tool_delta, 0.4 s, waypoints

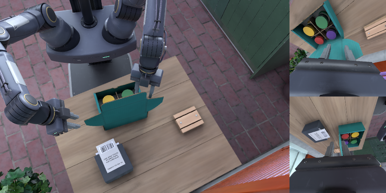R -211 857 271, 46 88 12, -24 0 97, 25. L 33 891 404, -8 94 -32, 97 0 -25, 45. Base. Camera 1073, 4 92 40, 100 -4 0

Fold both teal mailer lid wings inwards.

R500500500 L495538448518507558480 B500500500
